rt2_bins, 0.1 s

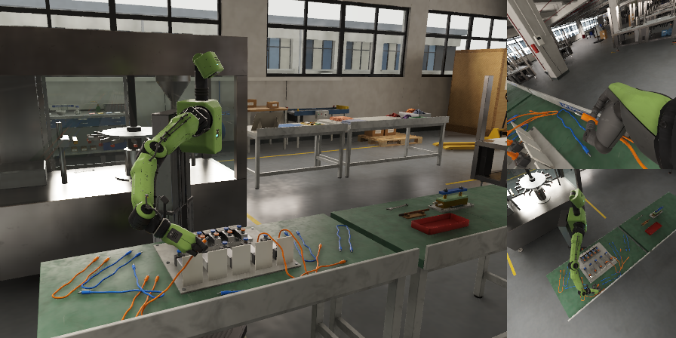R 289 -650 1059, 36 68 -64, 85 -53 -8, 0, tips 19 35 105, 19 55 107, 6 45 63, -10 43 56. Base. Camera 734 -1804 1629, -23 94 -24, 97 24 1

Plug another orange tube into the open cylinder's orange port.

0 131 129 145 132 121 134 254 129 130 125 129 127 126 128 128 128 128 128 128 128 128 128
